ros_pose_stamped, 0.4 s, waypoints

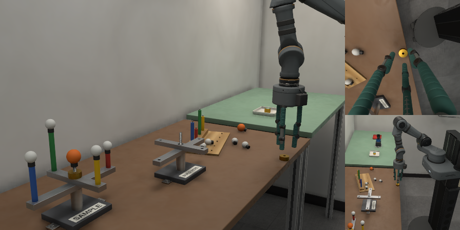R 341 -123 858, 0 0 -100, -97 -23 0, 46. Base. Camera 327 1143 1253, 30 -92 -24, -95 -31 0
pose: {position: {x: 0.3412, y: -0.1235, z: 0.8579}, orientation: {x: 0.785, y: -0.620, z: -0.001, w: 0.002}}
gripper: {position: 0.0455}
base: {forward: 0.0000, left: 0.0000, turn_left: 0.000}

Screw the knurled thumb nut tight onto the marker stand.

pose: {position: {x: 0.3409, y: -0.1201, z: 0.8281}, orientation: {x: 0.790, y: -0.614, z: -0.001, w: 0.003}}
base: {forward: -0.0001, left: 0.0000, turn_left: 0.000}
